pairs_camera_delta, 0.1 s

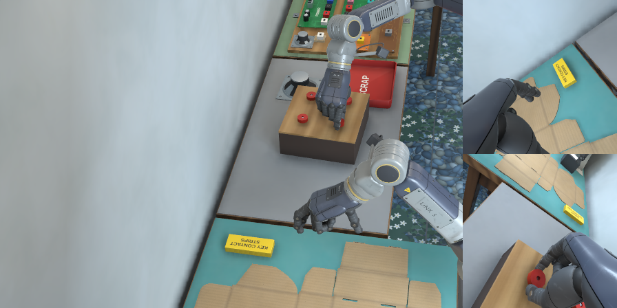R 277 -84 1818, 10 73 68, -35 66 -66, 10, tips 17 29 124, 15 65 125, 6 44 63, -10 41 57, -22 42 51. L 204 152 1475, 10 73 67, 98 4 -19, 96, tips 15 12 123, 23 -106 124, 6 -106 125, -10 -40 66, -21 -39 60. Base. Camera 1288, -10 -73 -67

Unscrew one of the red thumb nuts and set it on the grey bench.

R: position x=-1 y=+0 z=-1 rotation rx=-2.6 ry=-18.6 rz=-17.2 grip=-10 thumb thumb_x=-1 thumb_y=+13 thumb_z=-4 index index_x=+2 index_y=-12 index_z=-4 middle middle_x=+0 middle_y=+0 middle_z=+0 ring ring_x=+0 ring_y=+1 ring_z=+0 little little_x=+0 little_y=+0 little_z=+0 | L: position x=+0 y=+0 z=+0 rotation rx=+0.1 ry=+0.0 rz=+0.0 thumb thumb_x=+0 thumb_y=+0 thumb_z=+0 index index_x=+0 index_y=+0 index_z=+0 middle middle_x=+0 middle_y=+0 middle_z=+0 ring ring_x=+0 ring_y=+0 ring_z=+0 little little_x=+0 little_y=+0 little_z=+0 | base forward=+0 left=+0 turn_left=+0.0
